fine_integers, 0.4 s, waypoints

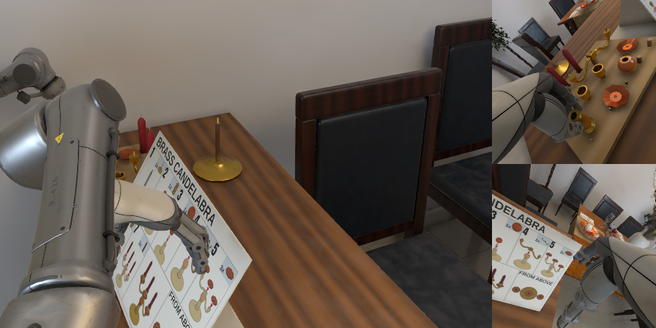R 511 -136 289, 1 0 -100, 100 0 1, 104, tips 9 -10 133, 25 112 135, 7 113 135, -11 113 131. L 409 566 87, 0 0 -100, -96 27 0, 17, tips 16 -34 134, 26 -67 135, 7 -67 136, -11 -47 60. Base. Camera 481 -720 806, 22 82 -53, 97 -25 2
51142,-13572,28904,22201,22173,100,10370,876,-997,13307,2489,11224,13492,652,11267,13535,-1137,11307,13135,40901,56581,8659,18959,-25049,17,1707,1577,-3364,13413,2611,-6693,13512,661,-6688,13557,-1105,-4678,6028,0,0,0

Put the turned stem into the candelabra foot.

51143,-13656,28898,22218,22220,-20,10370,877,-993,13308,2491,11221,13493,654,11266,13535,-1140,11305,13136,43557,54865,13659,18997,-25057,105,258,1676,-4509,13064,2511,-6139,13413,661,-5986,13257,-1103,-4621,6074,-17,41,3
